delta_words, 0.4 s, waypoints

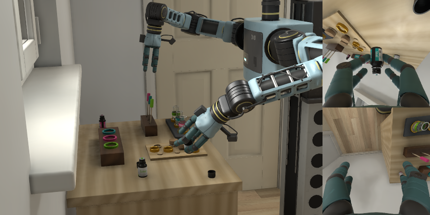R -59 320 1817, -17 99 -1, 7 0 -100, 112, tips 19 -66 131, 19 66 131, -19 66 131, -19 -66 131. L 55 433 1220, -64 66 39, -27 29 -92, 21, tips 19 19 131, 19 -19 131, -19 -29 131, -19 29 131. Base. Camera 522, -1 26 96, 100 3 0

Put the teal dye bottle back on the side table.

R right 0 tipaway 0 L right 1 down 46 near 59 tipnear 15 cw 5 tipleft 7 close 15t500494498i500509497m500500500r500500500 B500500500
